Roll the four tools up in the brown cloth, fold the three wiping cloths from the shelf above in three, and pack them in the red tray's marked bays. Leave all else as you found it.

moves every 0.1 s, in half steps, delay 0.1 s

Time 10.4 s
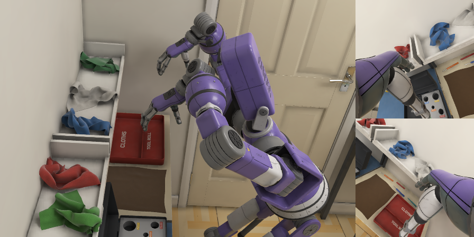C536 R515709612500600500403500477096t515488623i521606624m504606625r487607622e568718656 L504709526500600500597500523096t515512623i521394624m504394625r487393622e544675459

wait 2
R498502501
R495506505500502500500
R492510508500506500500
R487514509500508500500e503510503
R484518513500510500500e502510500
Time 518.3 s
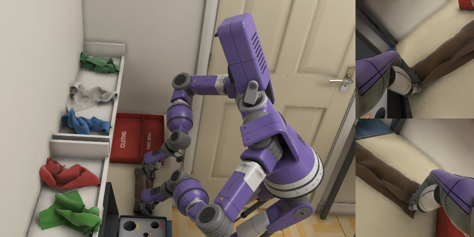C536 R498822580494600499400494494000t515540626i521552626m504551625r487547622e530751654 L499822531495600501600505497000t515462625i521448626m505450626r488453622e550753461

R508504502502500500500t501496499i501509501m500511500r500513500 L508504500t500503498i500492500m499488500r499483502
R508504502t500486499i501512500m500518501r499520500 L508504500498500501500t500513499i500484499m500486500r499480501
R508502500t501484498i500518500m500516500r500516500 L506502500t499516500i499484499m500487500r501487499
R506502500500502500500t500483498i500517498 L508502502m500490500r501493498
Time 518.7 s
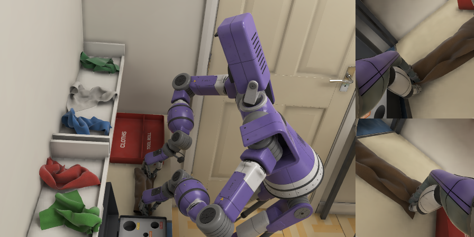C536 R500822580494600500400494494006t515537625i521556627m504560625r487559622e530751654 L500822531494600500600506497007t516464624i521442626m504440626r487439623e551754461

R506502500t500488499i500511498r501504500 L506500501t500505500i500496500r501496499
R506502500t500492499i500503499 L506500500m500497500
R508502500501500502500t500495500 L506502500
Rt500504500m500499500r500497500 L508502500500500502500
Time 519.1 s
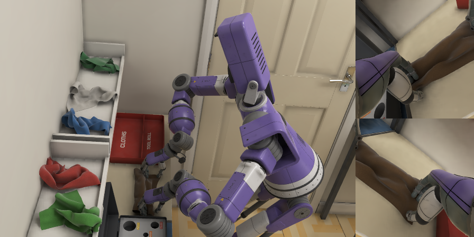C536 R501822580494600500400494495033t515521623i521570625m504569625r488569622e531752654 L502822531494600500600506497029t515475624i521431625m504431626r488431622e551754461

R504502499t501512500i500497500m500498500
R502502500t501519498i500493499m500496499
Rt501516497 Lt500501501
Ri500494499m500496499r500498500
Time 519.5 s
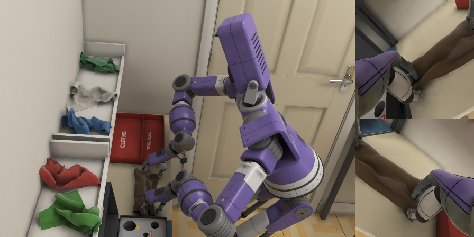C536 R502822580493600500400493495022t516531623i521567625m504567625r488566622e531752654 L503822531493600500600507497028t515475624i521431625m504431625r488430622e552755460

Rt500501500i500498500r500496500
Rt500496502i500501500
R500498500t499494503i500502501m500500501 L500500500t500505501i500497500m500497500r500497500
R500490500500500498500t499491502i500506501m500504501r500503500 L500494500t500512500i500492500m500492500r500491500
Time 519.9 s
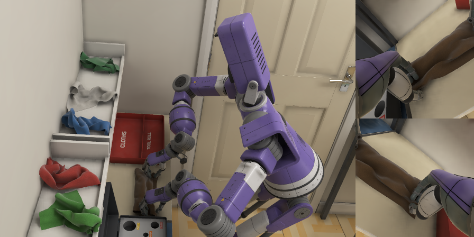C536 R502823580493600500400493495010t516538621i521562624m504563624r488563622e531753654 L503822531493600500600507497028t515474624i521431625m504431625r488430622e552754460

R500480500t499485502i500510501m500510501r500510500 L500484500500502498500t500514500i500492500m500492500
R498470501499500496500t500482502i500513501m500513501r500510500 L500472502501502496500t500509499
R495462503499500496500t500486501r500511500e492470508 L496462501501500494500t500501500
R485456509499500496500r500508500 L487458501
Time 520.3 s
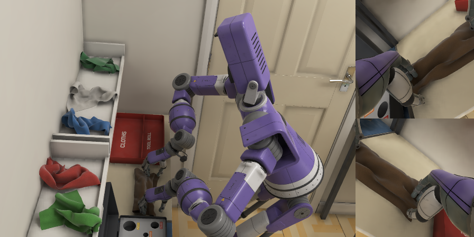C536 R502819580495600500400495495034t515524624i521572625m504572625r488570622e530751655 L503819531495600500600505496048t515487625i521423625m504423625r488422622e552753460

R478458515500500494500 L479458501500498494500t500497500
R473466516 L473466499
R476476514501500496500 L473474499499498496500
R480482513501500496500 L480482499501498496500
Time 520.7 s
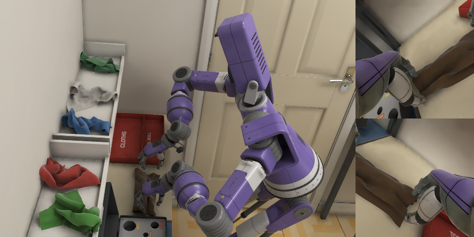C536 R498811583498600499400498495046t515516624i521577626m504577626r488578622e530744658 L500811531498600500600502497047t515484625i521423625m504422625r488422622e549749460

R487488509 L485486500
R493492504
hold
hold
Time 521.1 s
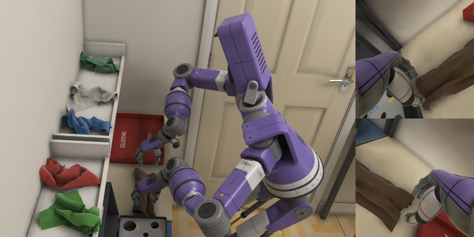C536 R495808584500600500400500495047t515516624i521578626m504577626r488578622e530741659 L496808531500600500600500498046t515484624i521423625m504422625r488422622e548748460

hold
R498502500 B500501499
R496502499500498500500 L500500498500498500500 B499502497
R495500497500496500500 L499500496500496500500 B498504493
R493498496500496500500 L500500494500496500500e496494501 B497507489
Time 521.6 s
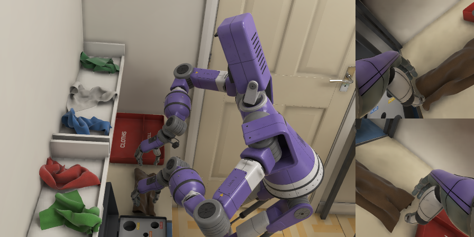C536 R495808584500600500400500494047t515516624i521578626m504577626r488578622e530741659 L496808531500600500600500498046t515484624i521423625m504422625r488422622e547748460

R489500493500494500500 L500500494500494500500 B496509486
R488500491500492500500 L500500494500492500500 B496510483
R486500490500492500500 L500500492500492500500 B495512480
R484500492500492500500 L500500494500492500500 B495513479
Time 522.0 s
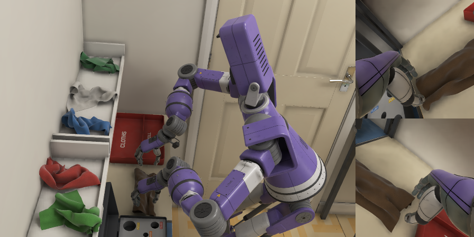C536 R495808585500600500400500494047t515516624i521578626m504577626r488578622e535741658 L496808531500600500600500499046t515484624i521423625m504422625r488422622e544747459

R482500491500492500500 L500500492500492500500 B494514477
R482498489500490500500e491486494 L501500490500492500500 B494515477
R482500491500490500500e491488494 L500500492500490500500 B494515476
R482500491500490500500 L500500492500490500500 B494514477
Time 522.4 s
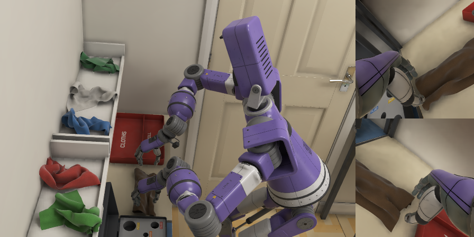C536 R495808584500600500400500494047t515516624i521578626m504577626r488578622e542740656 L497808531500600500600500498046t515484624i521423625m504422625r488422622e540747458

R484500492500492500500 L500500492500492500500 B495513478
R485498494500492500500 L500500494500492500500 B495512480
R487500493500494500500 L498500493498492500500 B496511483
R489500493500494502500 L499500496498494500500 B496509486
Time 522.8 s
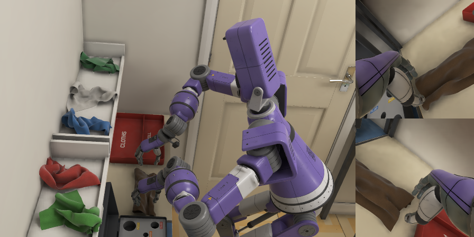C536 R496808585501600500400501494047t515516624i521578626m504577626r488578622e548739654 L497808532500600500600500498046t515484624i521423625m504422625r488422622e536748457

R491500496 L499500498500496500500 B497507488
R494500499500498500500 L500500498 B498505492
L500500498500498500500 B499503495
R498500500500498500500
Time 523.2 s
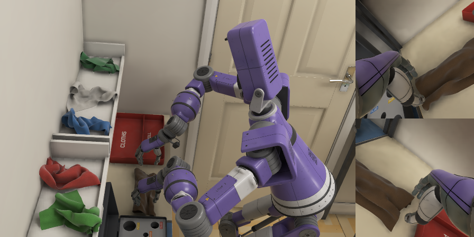C536 R496808585500600500400500495047t515516624i521578626m504577626r488578622e552739652 L497808532500600500600500498046t515484624i521423625m504422625r488422622e533748457

hold
hold
hold
hold
R496502499500504500500t500495500i500505500m500505500r500505500 L496502501t500506500i500494500m500494500r500495500
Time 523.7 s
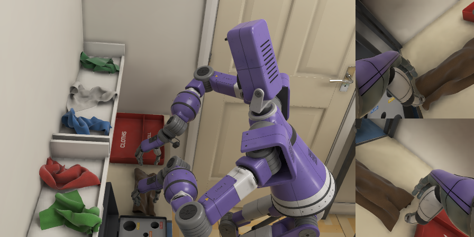C536 R496808585500600500400500494047t515516624i521578626m504577626r488578622e552739652 L497808532500600500600500498046t515484624i521423625m504422625r488422622e533748457

R492504498500508500500t500491500i500509500m500509500r500509500 L489506501500498500500t500507500i500493500m500493500r500493500
R486508497500512500500 L481510503500496500500
R482510497500514500500 L476514504500496500500
R478512496500516500500 L476520504500496500500
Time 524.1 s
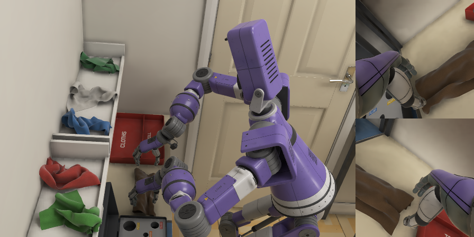C536 R494809584500600500400500500063t515508624i521586626m504585626r488586622e551740650 L494810532500600500600500500059t515490624i521416625m504416625r488415622e533749458

R478516496500518500500 L477526502500496500500
R478524496500518500500 L485532502
R482532497500514500500 L491534502
R490540499500510500500 L498534501
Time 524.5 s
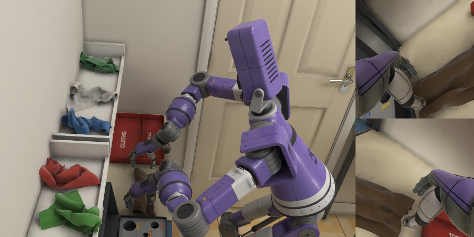C536 R489813584500600500401500513064t515507624i521586626m504586626r488587622e548743646 L490815533501600500600499502060t515491624i521416625m504416625r488415622e532751460

R496540499e497518487 L500530500
R500532500 L500522500
R500522500 L500516500
R500512500
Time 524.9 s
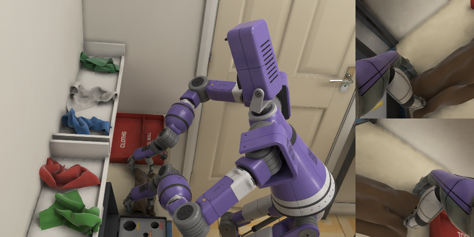C536 R488820584501600500401501516064t515507624i521586626m504586626r488587622e548747643 L490821533500600500600500502060t515491624i521416625m504416625r488415622e532754461

hold
hold
hold
R500502500500500502500t500506500i500496500m500495500r500495500 L500502500500500502500t500493500i500505500m500505500r500505500
R500504500 L500502502501500502500
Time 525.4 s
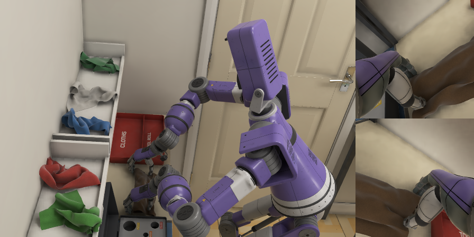C536 R488821584500600500401500515064t515507624i521586626m504586626r488587622e548748643 L490821533500600500600500502060t515491624i521416625m504416625r488415622e533754462

R502506500501500504500i500496500m500495500r500495500 L500504502501500502500i500505500m500505500r500505500
Rt500504500i500495500m500495500r500495500 Lt500496500i500505500m500505500r500505500
Rt500504500i500495500m500495500r500495500 L500502500500500502500t500496500i500505500m500505500r500505500
R500502500i500495500m500494500r500495500 Li500505500m500505500r500505500
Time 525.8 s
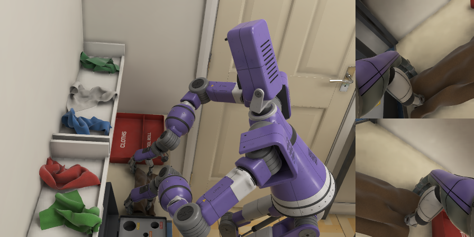C536 R488822584498600500401498515052t515513624i521580626m504579626r488580622e548749643 L490822533499600500600501502046t515483624i521423626m504422626r488422622e533755462

Rt500504500i500495500m500494500r500495500 Lt500496500i500505500m500505500r500505500
Rt500504500i500495500m500494500r500495500 Lt500496500i500505500m500505500r500505500
Rt500504500i500494500m500494500r500494500 Lt500496500i500505500m500505500r500505500
Rt500505500i500494500m500494500r500494500 Lt500496500i500505500m500505500r500505500
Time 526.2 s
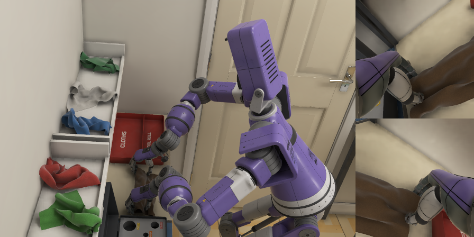C536 R488822584498600500401498515042t515516624i521574626m504572626r488574622e548749643 L490822533498600500600502502035t515479624i521429626m504429626r488428622e533755462

Rt500505500i500494500m500494500r500494500 Lt500496500i500506500m500505500r500505500
Rt500505500i500494500m500494500r500494500 Lt500495500i500506500m500505500r500505500
Rt500505500i500494500m500494500r500494500 Lt500495500i500506500m500506500r500505500
Rt500506500i500494500m500494500r500494500 Lt500495500i500506500m500506500r500505500
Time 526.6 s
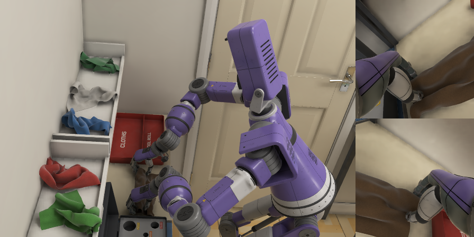C536 R488822584498600500401498515031t515520625i521567626m504565626r488566622e548749643 L490822533498600500600502502024t515474625i521436626m504435626r488434622e533755462

Rt500506500i500494500m500494500r500494500 Lt500495500i500506500m500506500r500505500
Rt500506500i500494500m500494500r500494500 Lt500495500i500506500m500506500r500505500
Rt500507500i500494500m500494500r500494500 Lt500494500i500507500m500506500r500505500
Rt500507499i500493499m500494499r500494500 Lt500494499i500507499m500506499r500505500
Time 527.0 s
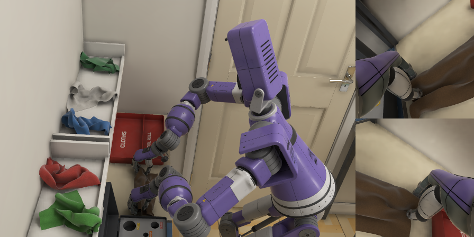C536 R488822584498600500401498515019t515525625i521560626m504557626r488559622e548748643 L490822533498600500600502502013t515470625i521441626m504442626r488440622e533755462

Rt500507499i500493499m500494499r500494500 Lt500493500i500509499m500506500r500505500
Rt500507500i500494500m500494500r500494499 Lt500496499i500505499m500506500r500505500
Ri500495500m500495500r500494499 Li499504498m500505500r500505500
Rt500507500i500494499m500495500r500494500 Lt500493498i499506498m500501499r500506500
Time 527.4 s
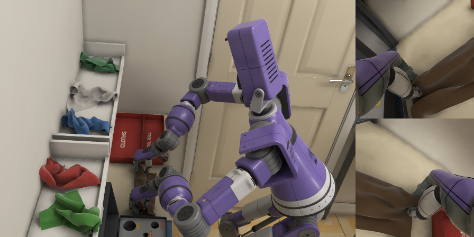C536 R488822584498600500401498515008t515530625i521554626m504551626r488552622e548749643 L490822533498600500600502502008t515470626i522444627m504449626r488446622e533755462

Rt501505499m500498499 Lt501484496i499510497m500502498r500506500
R500504500t501514496i499492497m501495498 Lt502476493i499513495m500504497
Rt502522493i499488496m501493497 Lt503472490i499515494m500506497
Rt503527490i498485494m501492496
